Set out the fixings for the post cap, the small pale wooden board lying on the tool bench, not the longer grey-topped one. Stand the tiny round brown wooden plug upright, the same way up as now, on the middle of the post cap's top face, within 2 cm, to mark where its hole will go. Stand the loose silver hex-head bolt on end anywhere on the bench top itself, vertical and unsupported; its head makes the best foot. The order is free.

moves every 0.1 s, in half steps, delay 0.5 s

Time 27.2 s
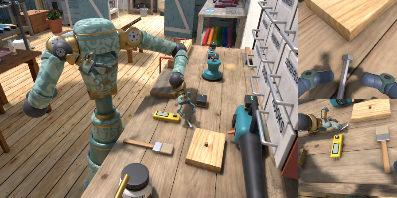C532 R463586434582558503484527405083t500450596i500549597e392612424 L544641446524568431405501468022t500517584i500484585e539596537

hold
hold
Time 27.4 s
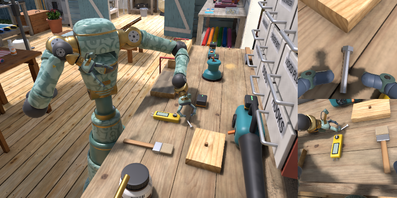C532 R463586434582558503484527405083t500450596i500549597e392612424 L544643446519569430404500474022t500517584i500484585e539595537

hold
L501510491500504500500
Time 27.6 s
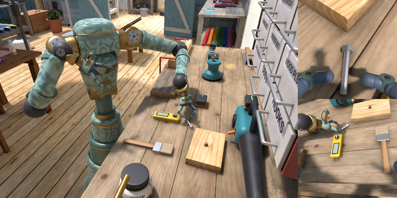C532 R463586434582558503484527405083t500450596i500549597e392612424 L544643446519569431403500474022t500517584i500484585e539595537

L506522481500506500500
L506528479500504500500
L501530485500502500500
L499524492
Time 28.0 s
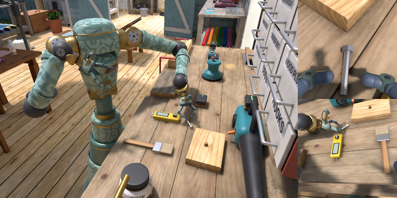C532 R463586434582558503484527405083t500450596i500549597e392612424 L544644446519569430403500474022t500517584i500484585e539595537

L499516496
L499508498
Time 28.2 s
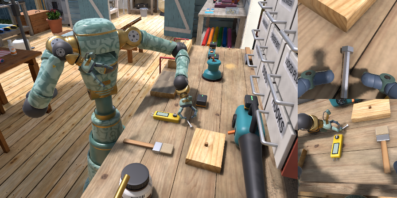C532 R463586434582558503484527405083t500450596i500549597e392612424 L545646444517569430403500476022t500517584i500484585e539598535

hold
hold
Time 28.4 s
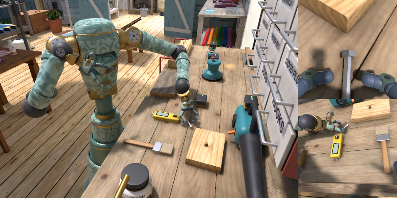C532 R463586434582558503484527405083t500450596i500549597e392612424 L546649442516570430403500477022t500517584i500484585e539600533

Lt500495501i500505501
hold
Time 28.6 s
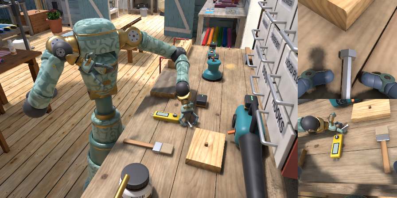C532 R463586434582558503484527405083t500450596i500549597e392612424 L546651441516569430403500477022t500517584i500484585e538602532

hold
Li500505500
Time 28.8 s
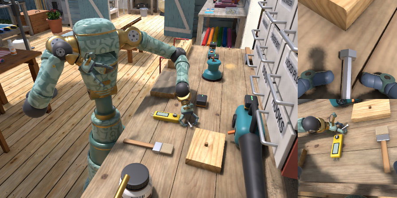C532 R462586434582558503484527405083t500450596i500549597e392612424 L546651441516569430403500477022t500517584i500484584e538602532

Lt500498500i500505500
Lt500498500i500505500
Lt500497500i500505500
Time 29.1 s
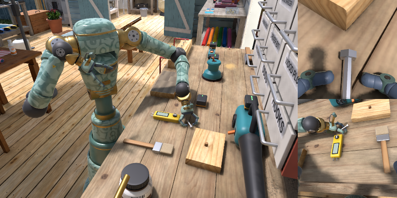C532 R462586434582558503484527405083t500450596i500549597e392612424 L546651441516569430403500477017t500514584i500486584e538602532

Lt500497501
Lt500497501i500504501
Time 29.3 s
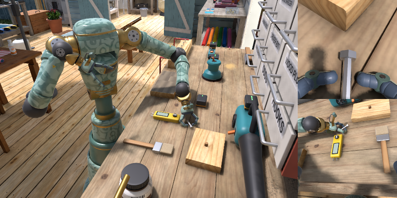C532 R462586434582558503484527405083t500450596i500549597e392612424 L546651441516569430403500477013t500512584i500488585e538602532

hold
Lt500500499i500503498
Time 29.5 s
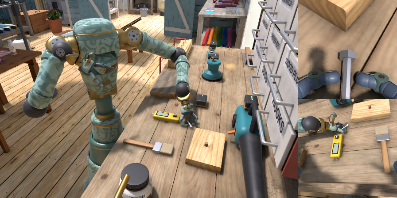C532 R462586434582558503484527405083t500450596i500549597e392612424 L546651441516569430403500477010t500512584i500491584e538602531

Lt500498498i500506496
hold
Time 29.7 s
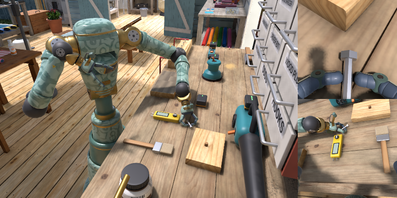C532 R462586434582558503484527405083t500450596i500549597e392612424 L546651441516569430403500477007t500510584i500492584e538602531

L497492503t500496499
L499482504502502499500t500497499i500505498
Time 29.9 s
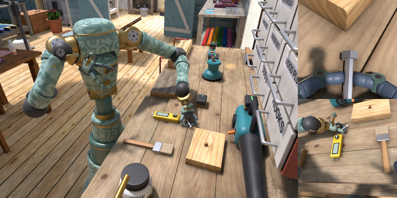C532 R462586434582558503484527405083t500450596i500549597e392612424 L546651441516569430403500477005t500509584i500493585e538602532

L501472504503504497500t500497499i500504498
L501470504509506495500t500499500i500503499
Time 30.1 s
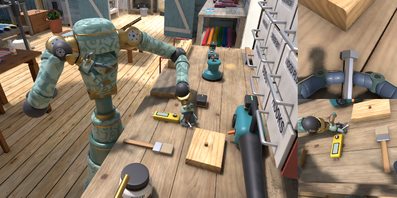C532 R462586434582558503484527405083t500450596i500549597e392612424 L546651441516569430403500477005t500510583i500494584e538602531

L504472505516510492500e511476488
L506476504524514490500
